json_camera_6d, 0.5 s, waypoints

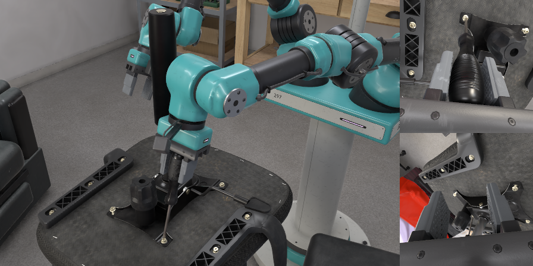R -166 -109 1078, -33 93 17, 73 14 67, 49. L -45 74 802, -19 90 39, -83 -36 43, 34. Camera 1450, 0 -85 -53
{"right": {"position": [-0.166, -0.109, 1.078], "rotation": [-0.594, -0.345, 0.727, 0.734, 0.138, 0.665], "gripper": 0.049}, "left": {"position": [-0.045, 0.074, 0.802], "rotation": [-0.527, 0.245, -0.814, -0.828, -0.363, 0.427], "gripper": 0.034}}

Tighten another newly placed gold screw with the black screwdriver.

{"right": {"position": [-0.166, -0.109, 1.078], "rotation": [-0.594, -0.345, 0.727, 0.734, 0.139, 0.665], "gripper": 0.049}, "left": {"position": [-0.047, 0.074, 0.801], "rotation": [0.478, 0.435, -0.763, -0.856, 0.038, -0.515], "gripper": 0.000}}
